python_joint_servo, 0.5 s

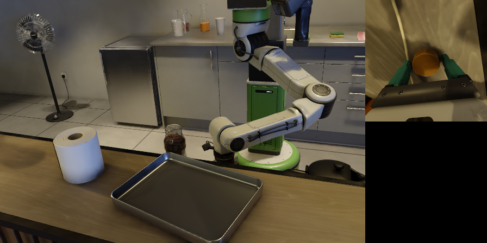R joints -55 71 100 102 -69 -85 -120, 749 0 819, 0 0 -100, -95 33 0, 80. Torso joints 412. Camera 1640 271 1528, -82 -38 -43, -38 92 -9
arm.servo_j([-0.966, 1.243, 1.746, 1.784, -1.208, -1.478, -2.103])
arm.gripper.move(0.080)
torso.move(0.412)

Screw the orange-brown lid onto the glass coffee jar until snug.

arm.servo_j([-0.966, 1.243, 1.746, 1.783, -1.208, -1.477, -2.102])
arm.gripper.move(0.047)
